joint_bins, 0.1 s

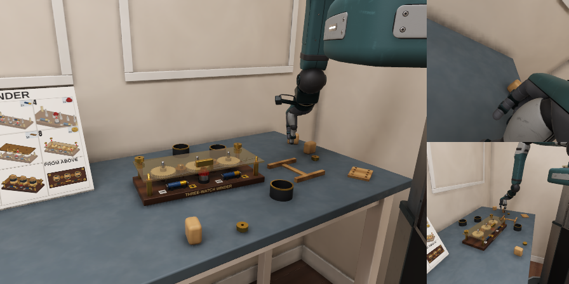R joints 77 69 106 -32 3, 189 -499 84, 4 0 -100, 17 -98 1, 20, tips 15 23 124, 15 71 126, 6 43 74. Torso joints 907. Base. Camera 197 525 385, 23 -92 -31, -97 -25 1

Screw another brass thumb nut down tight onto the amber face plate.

136 129 125 130 126 52 128 128 128 128 128 128 128 128 128 128 128 128 128
